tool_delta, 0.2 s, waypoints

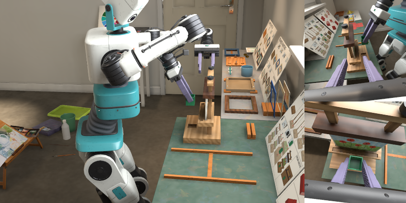R 148 621 1518, 47 88 -8, -17 0 -99, 39. L 248 559 1720, -14 50 -85, -99 0 16, 50. Base. Camera 796, -2 38 92, 100 4 0

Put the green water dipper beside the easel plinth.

R474501544500501500462 L500500500500500500500 B500500500
